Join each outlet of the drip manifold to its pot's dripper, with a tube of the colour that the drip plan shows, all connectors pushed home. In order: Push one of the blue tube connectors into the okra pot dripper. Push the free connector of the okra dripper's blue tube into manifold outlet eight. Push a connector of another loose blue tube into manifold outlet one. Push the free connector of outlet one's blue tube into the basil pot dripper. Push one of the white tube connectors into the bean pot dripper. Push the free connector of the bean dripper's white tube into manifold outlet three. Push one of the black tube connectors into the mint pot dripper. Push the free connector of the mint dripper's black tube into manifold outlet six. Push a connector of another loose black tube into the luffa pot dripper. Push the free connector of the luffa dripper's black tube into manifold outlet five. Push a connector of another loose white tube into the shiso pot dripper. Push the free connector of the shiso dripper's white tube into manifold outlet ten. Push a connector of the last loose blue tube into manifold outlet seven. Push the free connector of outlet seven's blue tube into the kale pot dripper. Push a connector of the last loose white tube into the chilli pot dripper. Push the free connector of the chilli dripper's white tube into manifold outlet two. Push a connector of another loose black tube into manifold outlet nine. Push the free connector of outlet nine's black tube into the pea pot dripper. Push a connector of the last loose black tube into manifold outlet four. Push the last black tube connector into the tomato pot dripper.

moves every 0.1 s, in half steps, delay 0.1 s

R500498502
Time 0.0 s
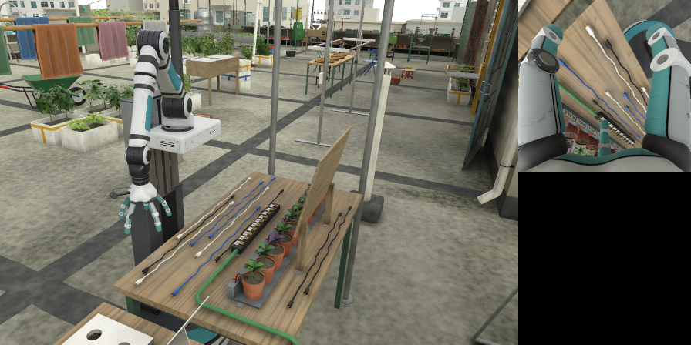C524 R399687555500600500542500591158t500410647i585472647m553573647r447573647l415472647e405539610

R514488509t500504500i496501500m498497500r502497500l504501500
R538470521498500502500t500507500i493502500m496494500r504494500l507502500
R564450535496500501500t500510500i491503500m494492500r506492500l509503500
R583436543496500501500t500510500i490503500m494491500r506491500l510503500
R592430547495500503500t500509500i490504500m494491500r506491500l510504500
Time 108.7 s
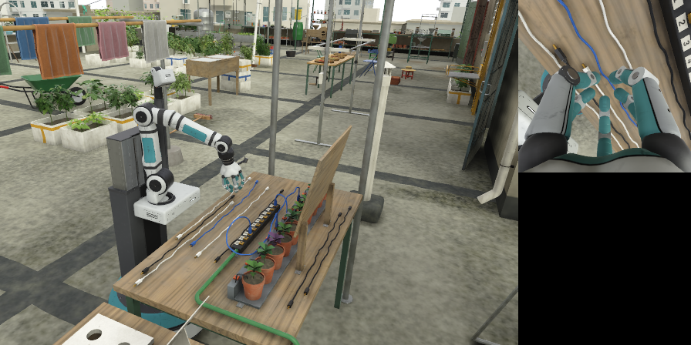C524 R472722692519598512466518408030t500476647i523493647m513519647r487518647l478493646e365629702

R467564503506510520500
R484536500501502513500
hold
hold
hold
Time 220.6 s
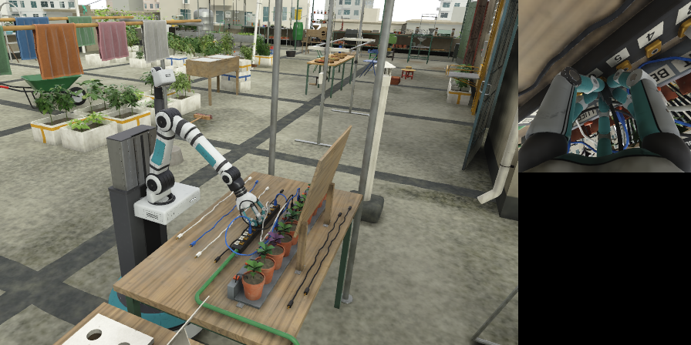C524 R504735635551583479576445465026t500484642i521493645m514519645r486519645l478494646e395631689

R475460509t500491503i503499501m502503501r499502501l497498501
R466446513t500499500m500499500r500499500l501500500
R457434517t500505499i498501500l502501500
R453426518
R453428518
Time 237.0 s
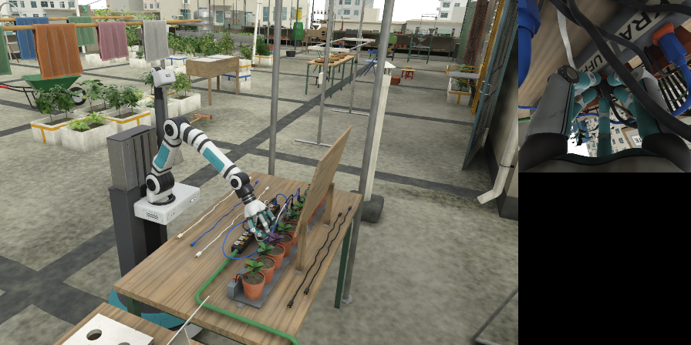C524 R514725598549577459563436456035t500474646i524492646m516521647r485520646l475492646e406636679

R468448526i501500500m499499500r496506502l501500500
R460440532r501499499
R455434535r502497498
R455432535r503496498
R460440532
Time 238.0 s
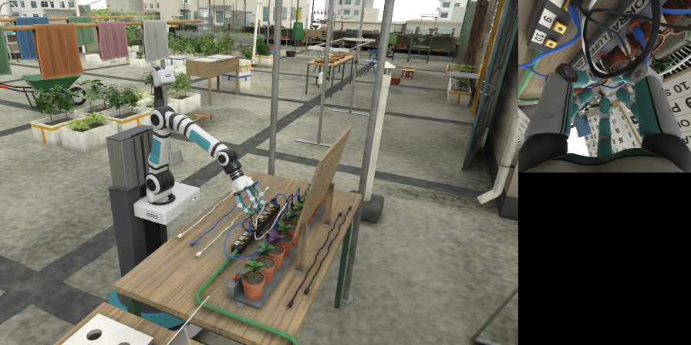C524 R500704609549577459563436456038t500473647i526492647m516522647r484522647l474492647e389629691

hold
R486470509501504494500t500503500i497501500m498497500r502497500l503501500
R473440521505512487500t500507497i490503496m494491495r506492496l510503496
R466416544513522476500t500520489i473509484m483476483r517477484l527509484
R468410562523528470500t500501500i499500500m500499500r500499500l501500500
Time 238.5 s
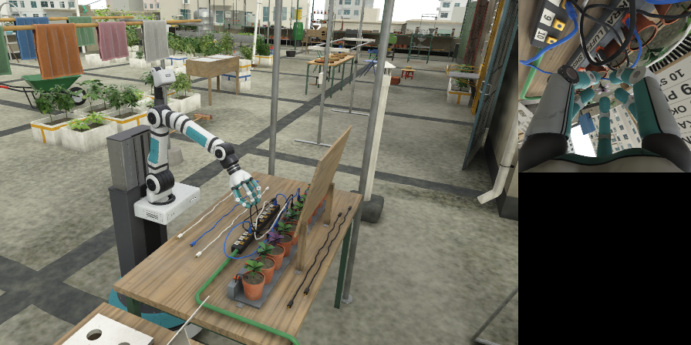C524 R497695612552574458556433451027t500478645i521493645m512517645r487518645l479493645e384628694

R479414584529528470500t500504498i494502497m496494497r504494497l507502497
R493428597533524472500t500490506i512497507m508511507r493510507l488497507
R516446604536520475500
R533462608539516480500
R541480612542514487500
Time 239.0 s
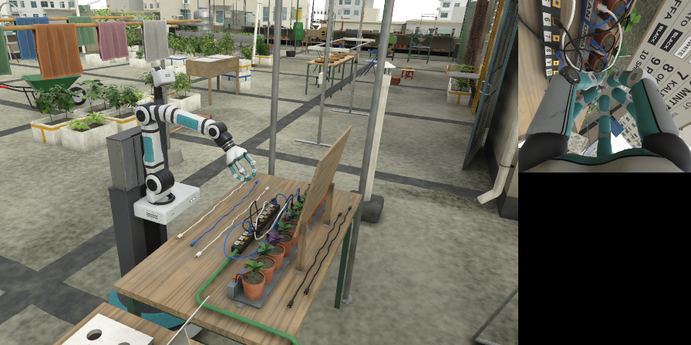C524 R496676637561571466524442422027t500478646i520494645m512517645r488517645l480494645e367629705

R536496617543512491500l498499501
R527510619544512497500
R519522619543514501500
R526536614543516508500
R535548608544518514500
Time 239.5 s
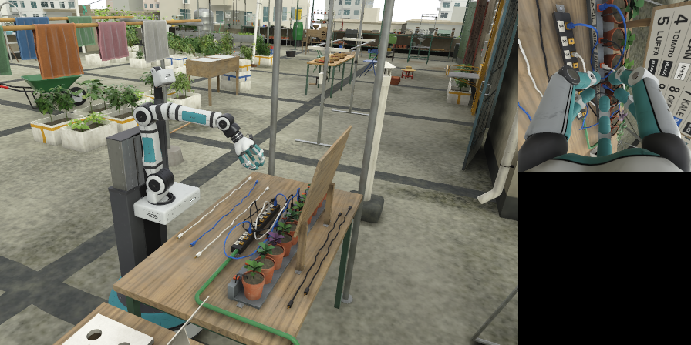C524 R503678669561578486509475404031t500476647i522493646m514519646r487518646l478493646e366629703

R541562599543520520500
R543572592540524523500
R541584581537528527500
R539592572532532530500
R534600559529536533500
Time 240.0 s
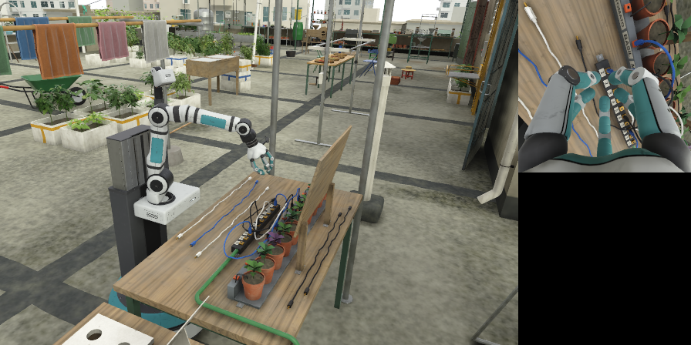C524 R515699697539592505483513402031t500476647i522493646m514519646r487518646l478493646e389629699

R530606548527538535500
R523608534523542536500
R518606522517540534500
R512594511511526525500
R507574504505510515500
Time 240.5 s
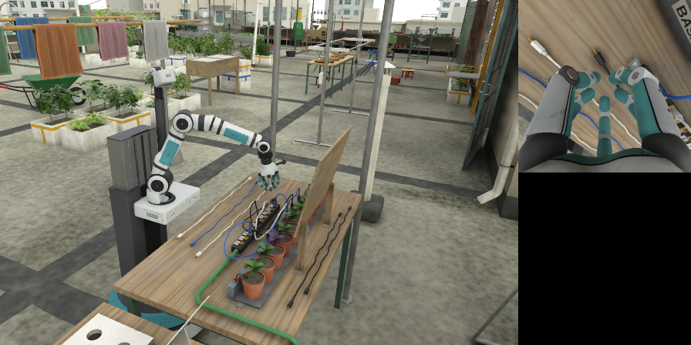C524 R520726706514598513448518417031t500476647i522493646m514519646r487518646l478493646e411635699

R502538498500502508500
R498512498500500502500
R496498499
hold
hold
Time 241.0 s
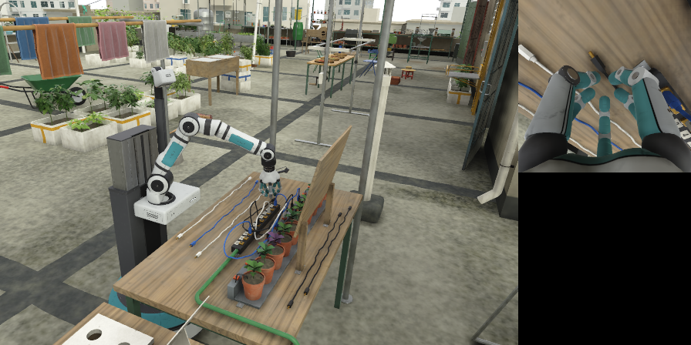C524 R521734706509599514445516418031t500476647i522493646m514519646r487518646l478493646e419639699

hold
hold
R498498498
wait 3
R508512512
R517528524500502500500
R518532529
R515524524
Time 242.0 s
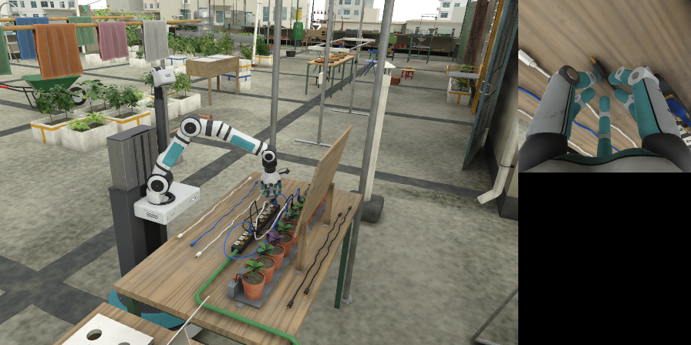C524 R523737709509599514445516418031t500476647i522493646m514519646r487518646l478493646e422640700

R507518514
R501520504
R500520502
R498518500
hold
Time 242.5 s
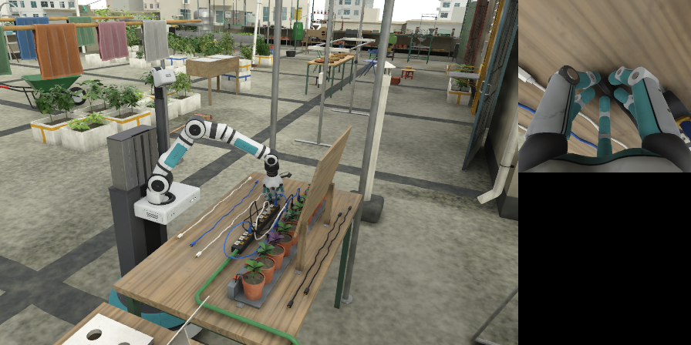C524 R526744712509599514444516419031t500476647i522493646m514519646r487518646l478493646e426643701

R496504499
Rt500501500m500501501r499502501
R498504500
hold
hold
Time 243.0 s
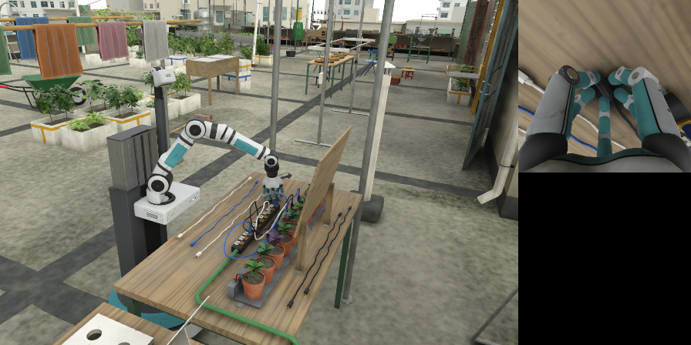C524 R526744712509599513444516419030t500476647i522493646m513518646r486518646l478493646e426643701

R496506499i499500501m500500501r500501501l501500500
Ri496501500m498497501r502498501l504501500
Rr503497501
Ri495502500m497497501l505502500
Ri495501500m497497500r500501500l505502500
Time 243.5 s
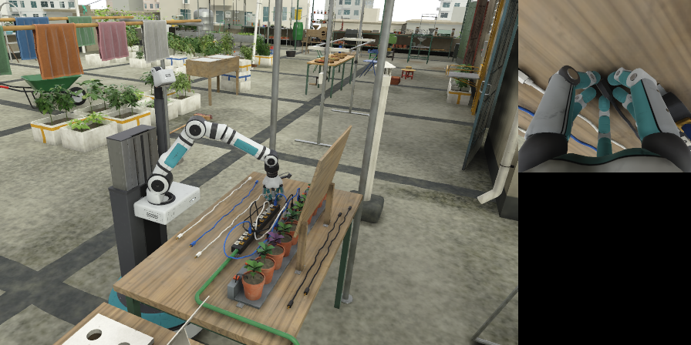C524 R526744712509599513444516419027t500476647i519494647m512516646r487516646l480493647e426643701

Ri496501500m500501500l505502500
Ri495502500l505502500
Ri495502500l505502500
Ri495502500l501500500
Rt500503499i497501498m498498499r501499499l504501498
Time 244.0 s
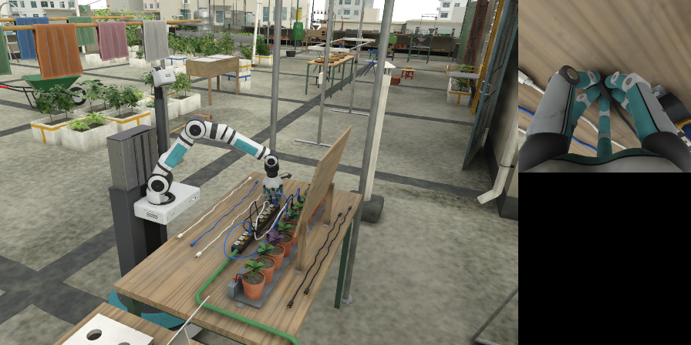C524 R526744712509599513444516419027t500476647i514496647m512515646r488516646l485496647e426643701

R496504499502500498500t500504499i496501497m498497499r502498499l505501497
R497502497510500494500
R495498497519500488500
R495496497524500485500
R495496495522500484500
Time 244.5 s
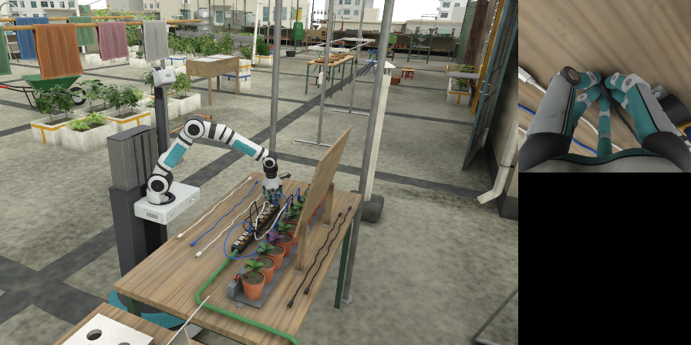C524 R526744712514597520445524420025t500477647i514496647m511515646r488516646l486496647e424642700

R495498495512500490500
hold
R498498500502500498500
hold
hold
